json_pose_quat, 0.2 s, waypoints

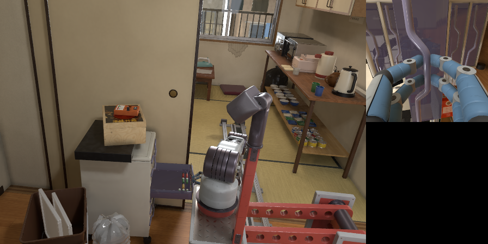R 415 -548 374, 99 8 -14, -14 -1 -99, 4, tips 18 -11 146, 18 9 147, -18 9 147, -18 -10 146. Base. Camera 428 1014 1469, 5 -91 -41, -99 -8 7
{"arm": {"position": [0.415, -0.548, 0.374], "rotation": [0.484, -0.553, 0.512, -0.446], "gripper": 0.004, "thumb": [0.018, -0.011, 0.146], "index": [0.018, 0.009, 0.147], "middle": [-0.018, 0.009, 0.147], "ring": [-0.018, -0.010, 0.146]}, "base": [0.000, 0.000, 0.000]}

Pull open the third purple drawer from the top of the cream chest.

{"arm": {"position": [0.413, -0.547, 0.373], "rotation": [0.481, -0.556, 0.511, -0.446], "gripper": 0.006, "thumb": [0.018, -0.011, 0.145], "index": [0.018, 0.010, 0.146], "middle": [-0.018, 0.011, 0.146], "ring": [-0.018, -0.011, 0.146]}}
